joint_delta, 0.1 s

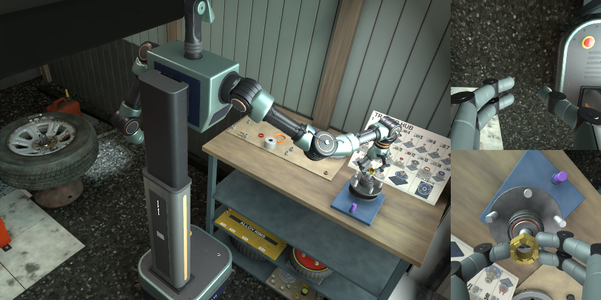R joints 24 59 60 52 -96 -160, 439 -670 1010, 0 0 -100, -70 71 0, 25, tips 0 -23 129, 12 19 131, -12 19 131. L joints -32 8 72 0 -41 89, 105 330 594, -2 12 -99, -8 -99 -12, 30, tips 0 24 145, 12 -23 147, -12 -23 147. Torso joints 821. Base. Camera -915 -857 2028, 64 45 -62, 61 -79 6

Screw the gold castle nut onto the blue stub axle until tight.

R502490486489503492485t500504498i500496498m500496498 L500500500500500500501t500500500i500500500m500500500 B500500500
